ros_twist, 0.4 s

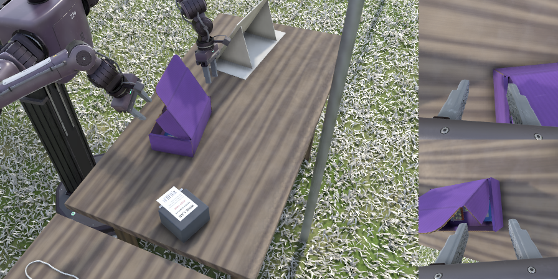R 477 -208 291, 29 36 -89, -1 -93 -38, 53. L 585 158 150, 18 -20 -96, -15 -97 18, 50. Base. Camera 988 -1055 1156, -23 64 -73, 96 28 -6

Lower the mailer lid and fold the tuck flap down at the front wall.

right_twist: {linear: {x: 0.117, y: 0.164, z: 0.107}, angular: {x: 0.48, y: 0.30, z: -0.03}}
right_gripper: {position: 0.053}
left_twist: {linear: {x: 0.089, y: -0.177, z: -0.060}, angular: {x: -0.20, y: 0.26, z: -0.15}}
left_gripper: {position: 0.065}
cmd_vel: {linear: {x: 0.000, y: 0.000}, angular: {z: 0.000}}
